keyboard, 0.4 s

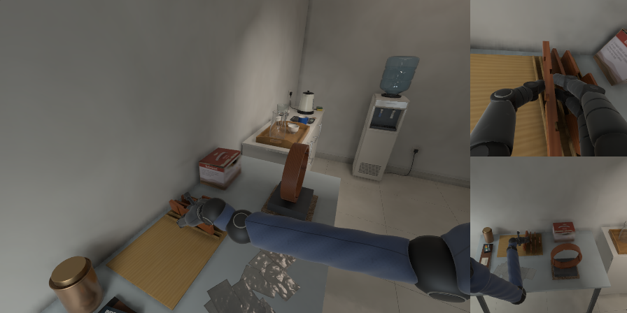R -181 578 645, -47 61 64, 67 -23 71, 10, tips 0 -16 176, 15 15 178, -15 17 178. Base. Camera 657, 0 45 89, 100 0 0

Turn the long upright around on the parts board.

> a15 r58 s14 k2 q3 l6 x10 middle 0 -1 0
